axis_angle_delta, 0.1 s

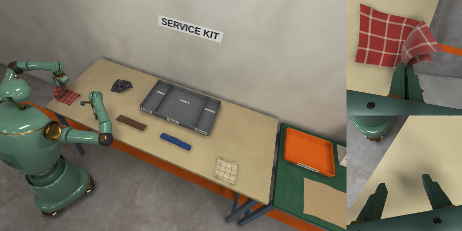R 394 -312 114, -1 26 -97, 71 68 18, 60. L 529 90 124, 1 22 -97, 0 97 22, 2. Base. Camera -287 -1095 1287, 60 17 -78, 35 -93 7

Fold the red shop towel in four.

right rotation: 1.00 0.03 0.02 0.1
left position: -0.1 -1.5 -0.7; rotation: 1.00 0.01 -0.01 4.7; gripper: 0.0
base: 0.0 0.0 0.0
